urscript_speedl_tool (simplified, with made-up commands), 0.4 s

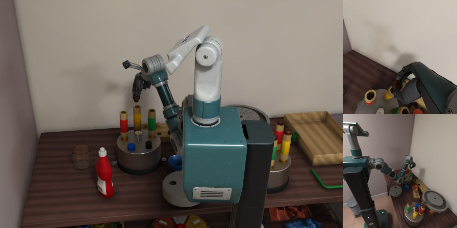R -142 882 1649, -25 97 -3, -15 0 99, 24, tips 15 26 124, 23 64 125, 6 65 125, -10 43 56, -22 42 51. Base. Camera 2010, 0 51 86, 100 -1 0

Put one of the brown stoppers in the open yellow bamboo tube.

speedl(in_tool([-0.002, 0.000, 0.012, 0.01, 0.00, -0.01]), a=5)
rq_move(231)
set_thumb([-0.003, -0.014, 0.005])
set_index([0.001, 0.005, 0.002])
set_middle([0.001, 0.005, 0.003])
set_ring([0.000, 0.000, 0.000])
set_little([0.000, 0.000, 0.000])
set_base([0.000, 0.000, 0.000])
